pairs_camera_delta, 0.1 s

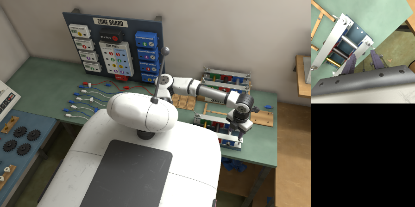R 390 142 1227, 8 64 77, 62 57 -54, 44. Base. Camera 2034, -8 -64 -76

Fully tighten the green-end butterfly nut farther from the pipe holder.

position x=-23 y=-5 z=+5 rotation rx=-2.2 ry=-14.8 rz=-17.5 grip=-3 | base forward=+0 left=+0 turn_left=+0.0
